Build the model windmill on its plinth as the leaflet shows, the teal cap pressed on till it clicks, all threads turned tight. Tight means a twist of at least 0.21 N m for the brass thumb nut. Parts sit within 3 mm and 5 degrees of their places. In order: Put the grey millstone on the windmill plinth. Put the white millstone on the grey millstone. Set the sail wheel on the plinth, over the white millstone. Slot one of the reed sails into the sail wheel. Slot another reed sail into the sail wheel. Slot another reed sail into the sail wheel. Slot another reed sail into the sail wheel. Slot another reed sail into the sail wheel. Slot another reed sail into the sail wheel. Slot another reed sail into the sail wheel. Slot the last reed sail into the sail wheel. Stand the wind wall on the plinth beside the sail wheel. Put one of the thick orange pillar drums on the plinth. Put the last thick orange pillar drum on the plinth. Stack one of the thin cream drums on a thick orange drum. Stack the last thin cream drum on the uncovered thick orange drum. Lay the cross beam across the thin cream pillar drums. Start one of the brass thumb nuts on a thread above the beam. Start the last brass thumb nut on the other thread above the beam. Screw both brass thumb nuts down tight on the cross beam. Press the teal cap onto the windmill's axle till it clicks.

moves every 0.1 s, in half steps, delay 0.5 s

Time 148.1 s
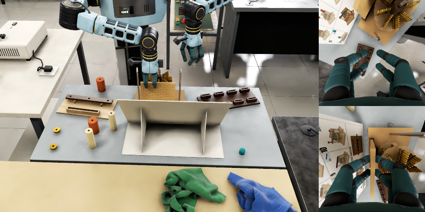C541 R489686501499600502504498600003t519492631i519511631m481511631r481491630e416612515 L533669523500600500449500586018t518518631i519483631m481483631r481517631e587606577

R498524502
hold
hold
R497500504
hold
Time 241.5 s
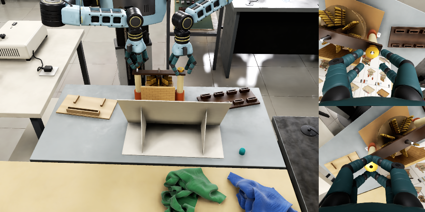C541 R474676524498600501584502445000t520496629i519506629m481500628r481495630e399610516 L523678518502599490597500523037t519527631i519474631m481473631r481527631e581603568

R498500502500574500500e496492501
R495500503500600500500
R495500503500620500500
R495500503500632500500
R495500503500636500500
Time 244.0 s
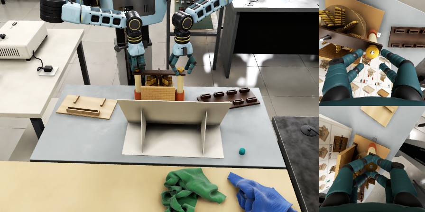C541 R474679525501600498485502599000t520496629i519505629m481500628r481494630e400605517 L523678517502599490597500523037t519527631i519474631m481473631r481527631e581603568

R500500502500592500500
hold
hold
hold
hold
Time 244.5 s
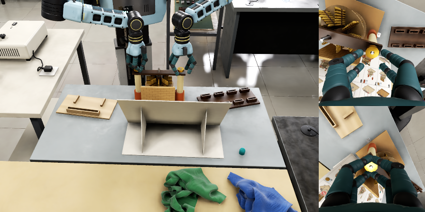C541 R474680525499600499577502564000t520496629i519505629m481500628r481494630e402603517 L523678518502599490597500523037t519527631i519474631m481473631r481527631e581603568

R500500502500496500500 L500500502498506500500t500496500i500504500m500504500r500496500
R498500502500492500500t499501499i500494497m500497498r500509495 L499500504498514500500
R500500502500484500500t499489502i500508501m500512502r500494500 L495500503500532500500t500496500m500504500r500496500
R500500502500474498500t499482502i500518502m500523503r500483501 L491500502500554498500t500496500i500504500m500504500r500496500
R499500504500454498500t499481502i500519502m500525503r500480501 L487500504500584498500t500496500i500504500m500504500r500496500
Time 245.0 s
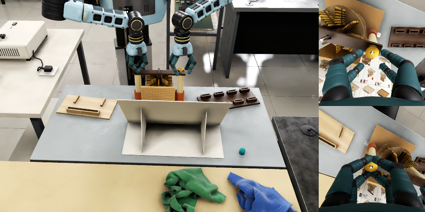C541 R474680525498600499592502538000t520496629i519505629m481500628r481494630e402603517 L523678517502599490597500523037t519527631i519474631m481473631r481527631e581603568

R498500502500432500500t499484501i500515502m500519502r500481501 L483500505500610500500t500496500m500504500r500496500
R498500502500404500500t499494500i500506500m500508500r500492500e498502500 L482500509500624500500t500497499i500506498m500506498r500494498e504506503
R498500502500380500500t499500500m500502500r500499500 L482500511500630500500t500488496i500519493m500518493r500482493e502504500
R500500502500366500500 L485500515500632500500t499481491i500530485m500528486r500472486e502508500
R500498502500360498500t500502500 L486498518500632500500m500523488r500477488e502506500
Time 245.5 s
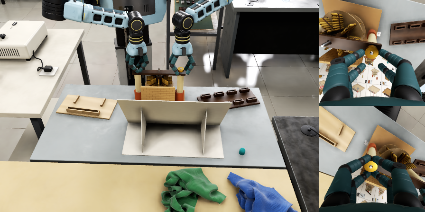C541 R474680525498600499589502545009t520487630i519512630m481508629r481489630e402604517 L523678518500599490600500507028t519522631i519477631m481478631r481522631e581604568

R499498504500358498500 L490498518500632500500t500481492i500529487m500514493r500486493
R499498504500356498500 L494498521500632500500t500484494i500526489m500510495r500490495
R499498506501356496500 L498498522500632500500t500485495i500524490m500509496r500491496
R500498508501358496500 L500498522500632500500t500486495i500523491m500508497r500492497
R498498510503358496500e494508499 L506498522500632500500t500486495i500521492m500507497r500494497e497504495
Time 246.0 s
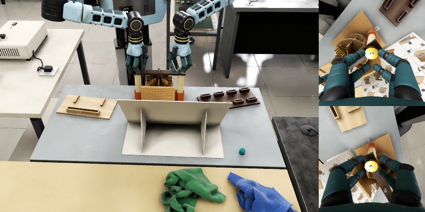C541 R474680525499600499537501593034t518475631i519525631m481525631r481475631e401604517 L519679519492599493568500427022t519519630i519480630m481494626r481506626e582605569

R496498509503358496500 L508498520500632500500t500487496i500519493m500505498r500495498e495502493
R494496509504358499500 L511498516500632500500t500488496i500518493m500504498r500496498e495502493
R490496510504358499500 L513498515500632500500t500488497i500517495m500503499r500497499e495504493
R488496510506358501500 L516498511500632500500t500489497i500515495m500502499r500498499e495502493
R487498505506358501500 L519498508500632500500t500490497m500501500r500499500e495504493
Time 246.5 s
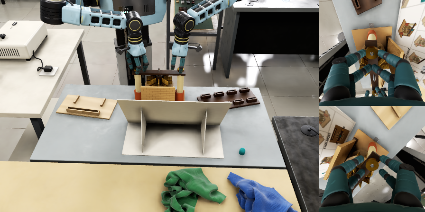C541 R474680525502600501429501570033t518475631i519525631m481525631r481475631e399608516 L518679524490599504467500406022t519519630i519481630m481494626r481506626e582608568

R485498503504356503500 L520500504500632500500t500491497i500513496m500500501r500500501e495504493
R484498499504356503500 L518500500500632500500t500492498i500511497m500498501r500502501e497500495
R485496495501358504500 L517500497500632500500t500493498i500509497m500497501r500503501
R486498489501358504500 L516500493500632500500t500494499i500508498m500496501r500504501
R491498486501358504500 L514500491500632500500t500495499i500507498m500496501r500504501
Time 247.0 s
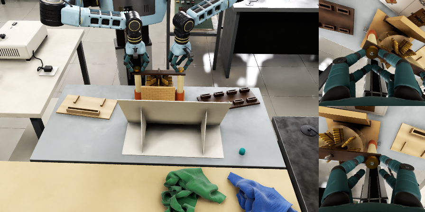C541 R473679527499600506404500471033t518475631i519525631m481525631r481475631e399609516 L521679526497599510403500476022t519519631i519481631m481494627r481507627e581608567

R495498483499358504500 L511500486500632500500
R501498484500358502500e502496500 L509500485500632500500e500496500
R505498483500358502500e500494500 L505500485500632498500t499494498
R509498485500356500500e496494501 L502498482498632498500t499493498i500509497m500501500r500499500
R515498489500356500500 L497500483498632500500i500510497m500502500r500498500
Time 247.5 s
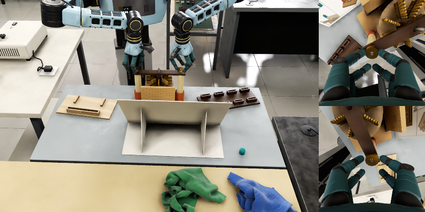C541 R470679526492600503469500405033t518475631i519525631m481525631r481475631e400610516 L525679526506599508420500561023t519520631i519480631m481491628r481509628e581608567

R518500491498358500500 L495500485500632500500t500492498i500512497m500503499r500497499
R519500496498366500500 L491500486500626500500i500511497
R513500498500406500500 L492500490500588500500t500494498i500510497m500501500r500499500
R506498501500450500500 L495500495500546500500t500495499i500509498m500498501r500502501
Lt500496499i500508498m500497501r500504501
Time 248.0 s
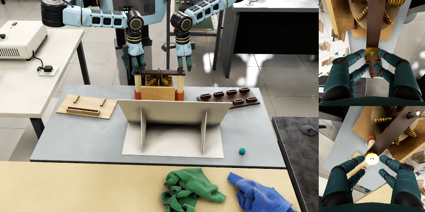C541 R470678521493599493576500435033t518475631i519525631m481525631r481475631e400609516 L527679521510599498517500599023t519519631i519480631m481488629r481512629e581608567

Li500507498m500496501r500504501
Lt500497499i500506498m500496501r500504501
hold
R498500500500504500500t500505500i500496500m500495500r500504500 L502500502498490500500t500498499i500503499m500499500r500501500
R498500502500508500500 L503498505498472500500t500499500i500500501m500502499r500498499
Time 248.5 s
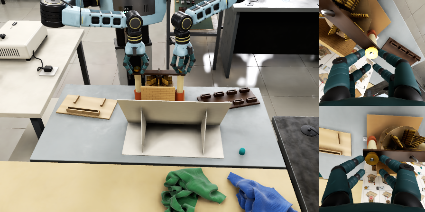C541 R473678520500599490600500502033t518475631i519525631m481525631r481475631e399610516 L525679519507599492575500566023t519519631i519479631m481490628r481510628e582609568

R496500501500524500500t500505500i500496500m500495500r500504500 L506498509500440500500t500502500i500498500m500500499r500500499
R493500503500542500500t500503500i500496500m500496500r500504500 L507498514500406500500t500504500i500496500m500497500r500503500e495494495
R489500504500572500500t500504498i500494498m500494498r500506498 L507500518500380500500t500505500i500495500m500495501r500505501e493494493
R484500507500604500500t500513495i500481493m500482493r500518493 L502500521500368500500t500503500i500496500e493494493
R481498513500628500500t500520491i500471486m500473486r500527486 L500498522500366500500i500499500m500494501r500506501e493498493
